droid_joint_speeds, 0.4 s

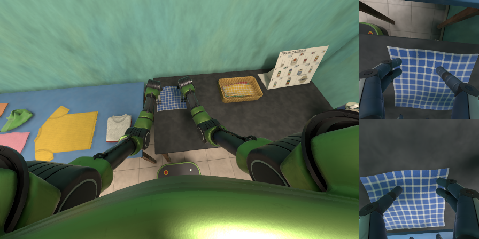R joints -13 27 65 -10 -54 -164, 688 -97 61, -1 0 -100, -100 0 1, 69, tips 0 -44 145, 12 43 147, -12 42 146. L joints -13 27 65 -10 -54 -164, 687 99 61, -1 0 -100, 100 0 -1, 70, tips 0 44 146, 12 -43 147, -12 -43 146. Torso joints 683. Base. Camera 97 -7 867, 43 -5 -90, -11 -99 0

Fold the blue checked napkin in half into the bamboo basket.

[0.03, 0.28, -0.66, -0.03, 0.34, 0.05, 0.45, 0.000, 0.000, 0.000, 0.000, 0.000, 0.000, 0.000, 0.000, 0.000, 0.02, 0.26, -0.62, -0.04, 0.35, 0.06, 0.44, 0.000, 0.000, 0.000, 0.000, 0.000, 0.000, 0.000, 0.000, 0.000, 0.000, 0.000, 0.000, 0.000]
